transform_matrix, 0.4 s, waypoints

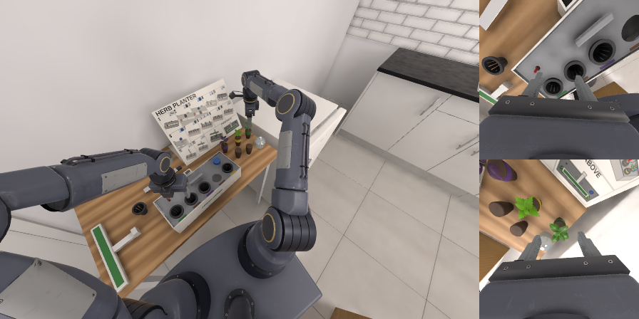R 603 -427 133, 0 0 -100, 86 -50 0, 74. L 376 39 128, 0 0 -100, -47 -88 0, 64. Base. Camera 36 -39 709, 51 -30 -81, -50 -86 0
right matrix: 0.503 0.864 -0.001 0.603 0.864 -0.503 0.000 -0.427 0.000 -0.001 -1.000 0.133; gripper: 0.074
left matrix: 0.885 -0.467 0.000 0.376 -0.467 -0.885 -0.001 0.039 0.000 0.000 -1.000 0.128; gripper: 0.064
base: 0.000 0.000 0.000

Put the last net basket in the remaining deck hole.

right matrix: 0.503 0.864 -0.001 0.604 0.864 -0.503 0.000 -0.427 -0.001 -0.001 -1.000 0.133
left matrix: 0.885 -0.466 -0.001 0.430 -0.466 -0.885 0.000 0.161 -0.001 0.000 -1.000 0.123; gripper: 0.076
